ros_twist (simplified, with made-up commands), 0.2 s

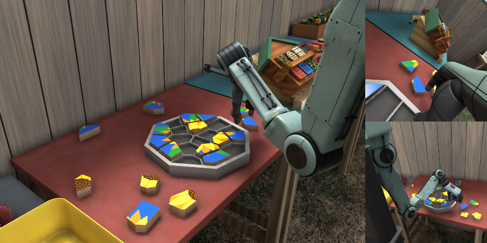R 431 -277 83, 0 0 -100, -10 -100 0, 38, tips 19 17 149, 19 95 150, 8 53 89, -13 48 80. Base. Camera -37 667 606, 54 -70 -47, -79 -61 0

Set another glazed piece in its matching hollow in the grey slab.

twist: {linear: {x: 0.024, y: -0.113, z: -0.011}, angular: {x: 0.02, y: -0.03, z: -1.00}}
gripper: {position: 0.039}
thumb: {thumb_x: 0.000, thumb_y: 0.000, thumb_z: 0.000}
index: {index_x: 0.000, index_y: 0.000, index_z: 0.000}
middle: {middle_x: 0.000, middle_y: 0.000, middle_z: 0.000}
ring: {ring_x: 0.000, ring_y: 0.000, ring_z: 0.000}
cmd_vel: {linear: {x: 0.000, y: 0.000}, angular: {z: 0.00}}
